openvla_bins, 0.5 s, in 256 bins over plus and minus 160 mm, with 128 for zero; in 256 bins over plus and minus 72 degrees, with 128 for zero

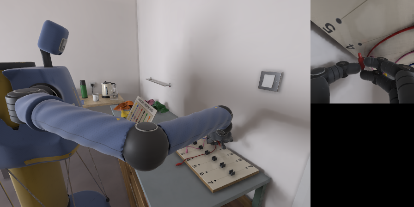R 402 243 932, 25 52 82, -96 6 26, 1, tips 0 -15 158, 15 12 160, -15 6 159. Base. Camera 566, -1 -96 -29

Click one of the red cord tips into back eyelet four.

128 131 127 135 123 133 0 128 128 128 128 128 128 128 128 128 128 128 128
